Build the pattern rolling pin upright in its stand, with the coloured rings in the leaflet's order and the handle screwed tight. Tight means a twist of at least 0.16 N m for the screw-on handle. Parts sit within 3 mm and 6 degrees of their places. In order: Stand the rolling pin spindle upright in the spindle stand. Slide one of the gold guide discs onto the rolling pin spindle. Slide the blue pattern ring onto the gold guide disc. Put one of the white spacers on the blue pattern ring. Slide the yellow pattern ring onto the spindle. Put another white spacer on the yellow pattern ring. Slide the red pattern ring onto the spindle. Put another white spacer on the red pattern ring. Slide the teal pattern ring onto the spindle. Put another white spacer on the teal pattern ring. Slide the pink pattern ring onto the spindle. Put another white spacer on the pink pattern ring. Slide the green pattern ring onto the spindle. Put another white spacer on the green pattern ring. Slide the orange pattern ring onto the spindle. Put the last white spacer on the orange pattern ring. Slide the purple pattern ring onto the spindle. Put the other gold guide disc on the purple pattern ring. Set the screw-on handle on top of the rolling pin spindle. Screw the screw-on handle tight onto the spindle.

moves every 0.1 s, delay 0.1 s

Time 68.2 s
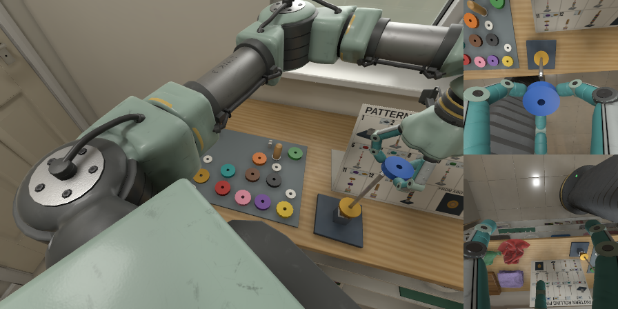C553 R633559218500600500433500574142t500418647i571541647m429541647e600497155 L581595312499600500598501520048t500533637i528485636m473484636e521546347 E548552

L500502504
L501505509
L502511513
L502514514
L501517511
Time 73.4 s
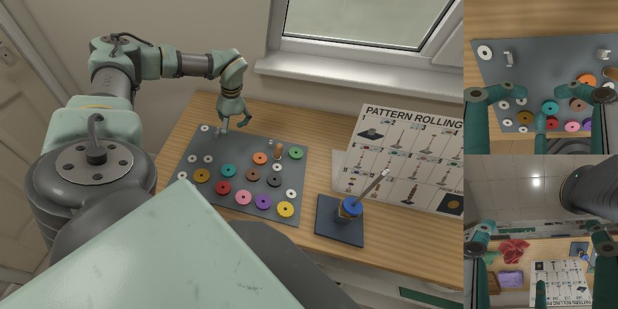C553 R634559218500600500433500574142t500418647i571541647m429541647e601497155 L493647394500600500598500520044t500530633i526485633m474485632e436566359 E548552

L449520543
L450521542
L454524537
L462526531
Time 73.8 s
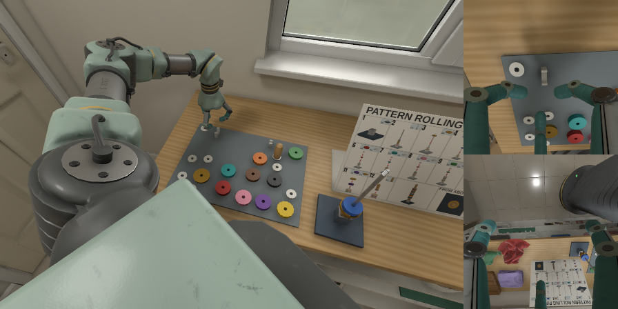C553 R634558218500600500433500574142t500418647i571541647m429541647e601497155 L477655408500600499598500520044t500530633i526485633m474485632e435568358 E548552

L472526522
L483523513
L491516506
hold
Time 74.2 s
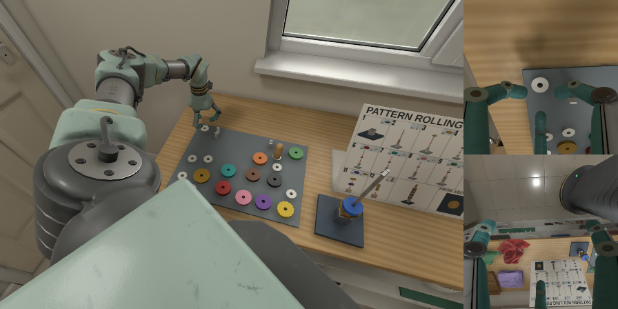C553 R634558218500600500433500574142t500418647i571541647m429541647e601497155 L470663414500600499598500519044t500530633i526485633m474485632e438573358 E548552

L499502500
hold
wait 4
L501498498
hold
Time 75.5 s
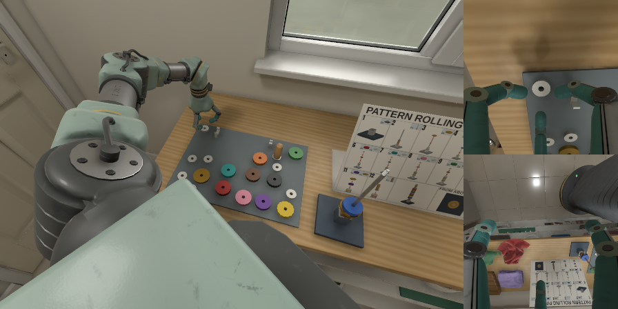C553 R634558218500600500433500574142t500418647i571541647m429541647e601497155 L470664414500600500598500520044t500530633i526485633m474485632e439574358 E548552

L501520497t500496499i497502499m503502499
L500519498t500496500i497502500m502502500
L499515499t500498499i498501499
L500511499t500497499i496502498m504502498
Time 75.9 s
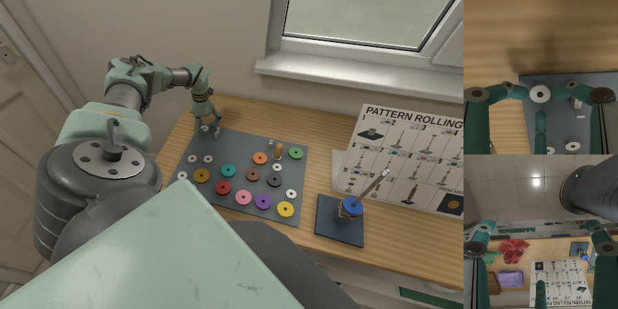C553 R634558218500600500433500574142t500418647i571541647m429541647e601497155 L470670414500600500598500519038t500526632i524486632m476486632e442578358 E548552

L499506499t500501500i499500500m501500500
Lt500499500i497502499m503501499
Lt500502501i502499501m499499501
Lt500499500i498501500m502501500
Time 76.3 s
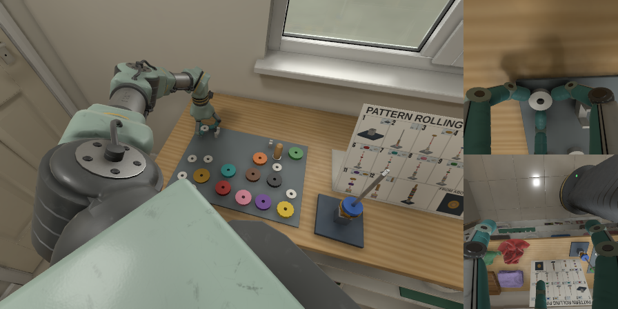C553 R634558218500600500433500574142t500418647i571541647m429541647e601497155 L470673414500600500598500520035t500526632i522487631m478487631e443580358 E548552

Lt500496499i496503499m504503499
Lt500495498i493504497m506504497
Lt500495498m506504497
Lt500495499i495503498m505503498
hold
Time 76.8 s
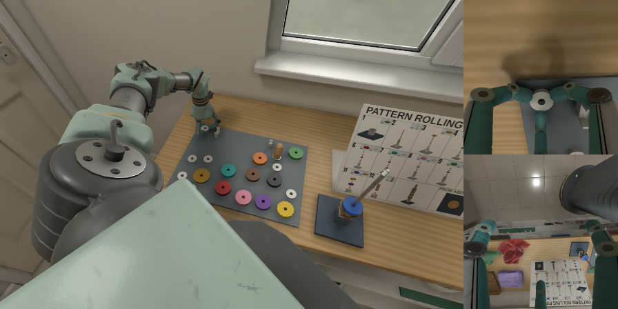C553 R634558218500600500433500574142t500418647i571541647m429541647e601497155 L470673414500600500598500520028t500523631i519489631m481489630e443580358 E548552

hold
Lt500496498m505503498
hold
hold
L500492499
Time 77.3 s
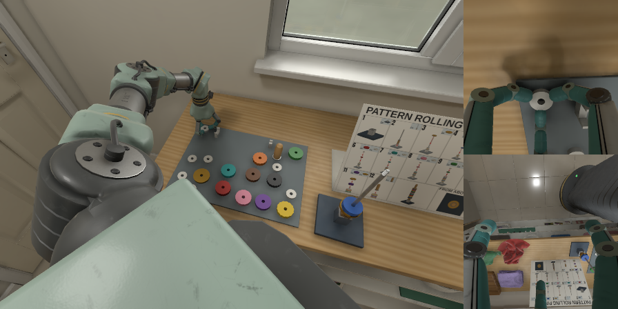C553 R634559218500600500433500574142t500418647i571541647m429541647e601497155 L470673414500600500598500520028t500522632i519489631m481489631e443580358 E548552

L501484498
L505472494501499500500
L511464488
L522460477500498500500
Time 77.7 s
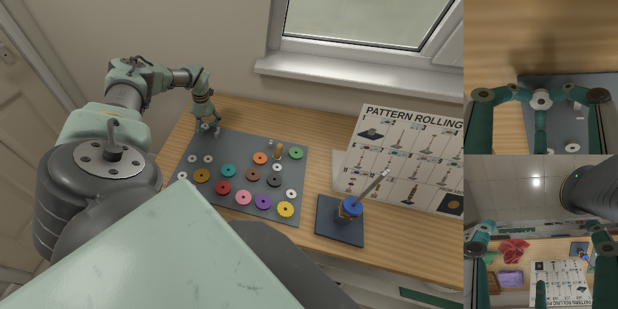C553 R634558218500600500433500574142t500418647i571541647m429541647e601497155 L471666413500600500598500520028t500522632i519489631m481489631e439575358 E548552

L534461468500497500500
L542462460500496500500
L546463458500496500500
L546463457499496500500
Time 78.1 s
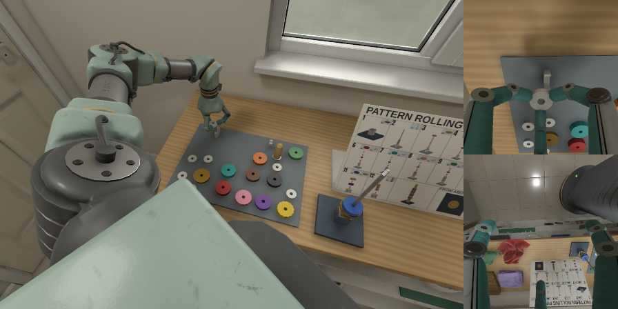C553 R634558218500600500433500574142t500418647i571541647m429541647e601497155 L484654402500600501597500524028t500522632i519489631m481489631e434568358 E548552

L546463457499496500500
L546463456499496500500
L547463456500496500500
L547463457500496500500
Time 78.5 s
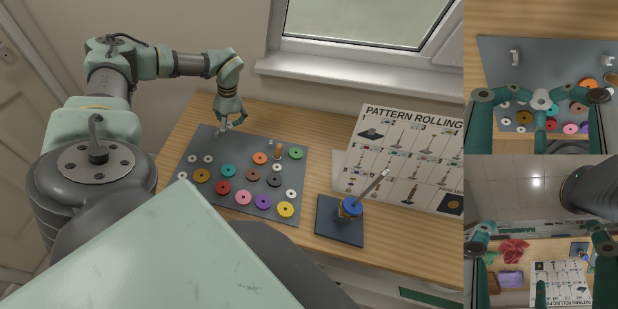C553 R634559218500600500433500574142t500418647i571541647m429541647e601497155 L499642388500600500596500528028t500522632i519489631m481489631e437565360 E548552

L547463457500496500500
L546463457499496500500
L546464457499496500500
L546464457499496500500
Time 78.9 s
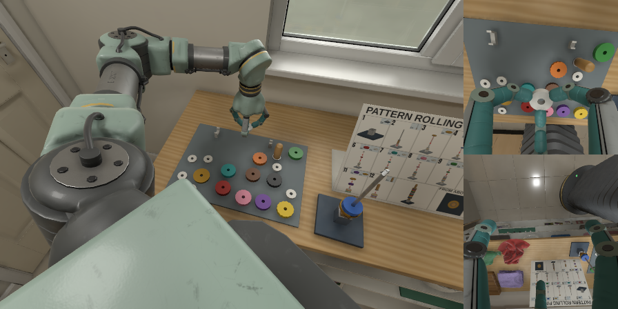C553 R634559218500600500433500574142t500418647i571541647m429541647e601497155 L515630374500600500594500533028t500522632i519489631m481489631e445563362 E548552

L546464457500496500500
L546463457500496500500
L546463457500496500500
L546463457500496500500
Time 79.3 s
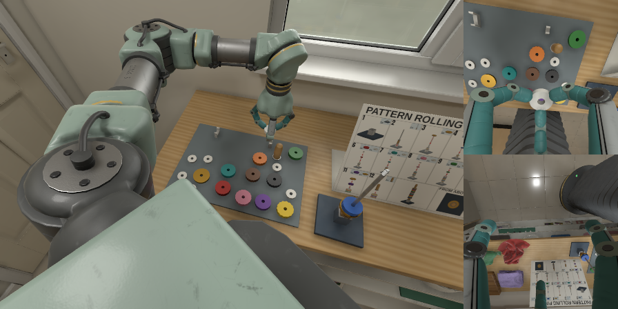C553 R634559218500600500433500574142t500418647i571541647m429541647e601497155 L530619360500600501593500537028t500522632i519489631m481489631e460561365 E548552

L546463457500496500500
L546463457500496500500
L546464457500496500500
L546464457500496500500
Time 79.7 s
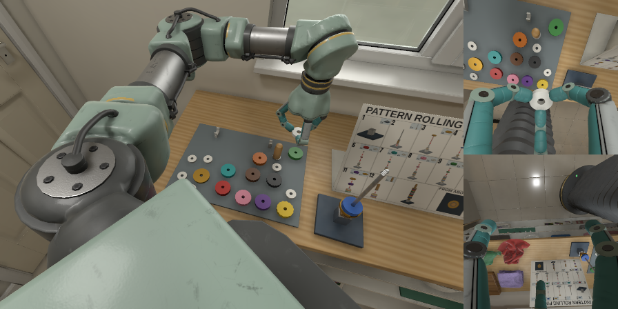C553 R633559218500600500433500574142t500418647i571541647m429541647e601497155 L546607346500600501591500541028t500522632i519489631m481489631e478556365 E548552

L546466456499496500500
L547468455499496500500
L548473455499496500500
L547480455500496500500
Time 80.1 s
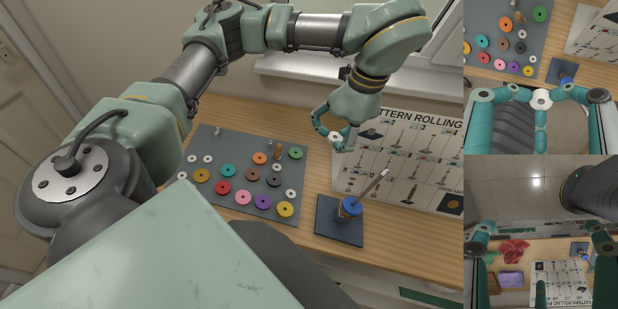C553 R633559218500600500433500574142t500418647i571541647m429541647e600497155 L562597332499600500589500546028t500522632i519489631m481489631e498550360 E548552

L546489457
L542498460
L538506464
L529509472
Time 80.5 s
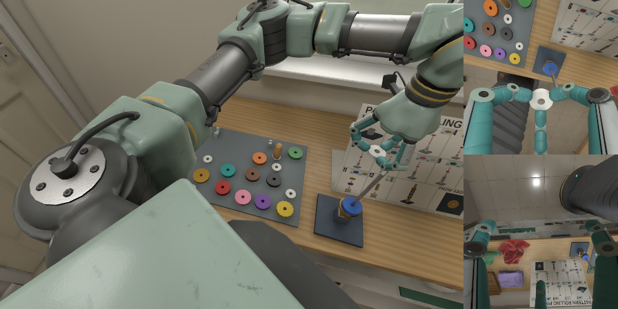C553 R633559218500600500433500574142t500418647i571541647m429541647e600497155 L577595319499600500588501548028t500522632i519489631m481489631e516548351 E548552

L520509480
L510506490
hold
hold
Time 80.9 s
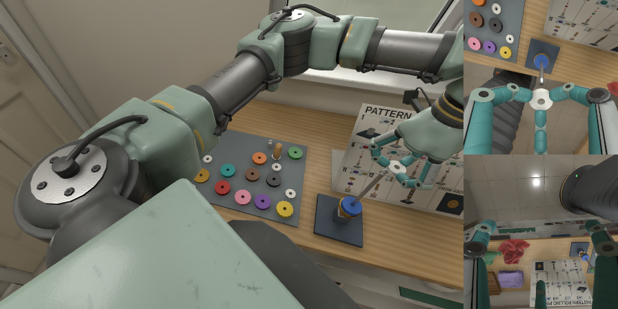C553 R633559218500600500433500574142t500418647i571541647m429541647e600497155 L582598314499600500588501548028t500522632i519489631m481489631e521549347 E548552

hold
hold
hold
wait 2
L497499500
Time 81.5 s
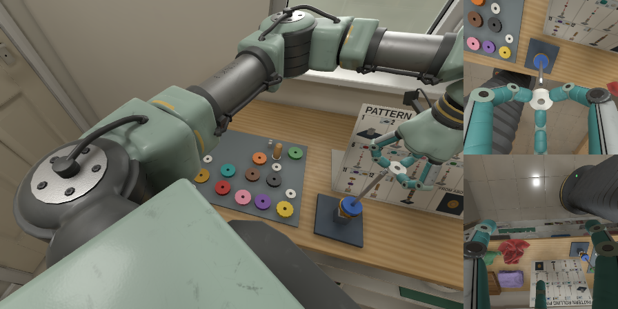C553 R633559218500600500433500574142t500418647i571541647m429541647e600497155 L582598314499600500588500548028t500522632i519489631m481489631e521549347 E548552

L497499501
hold
hold
L498499500
hold
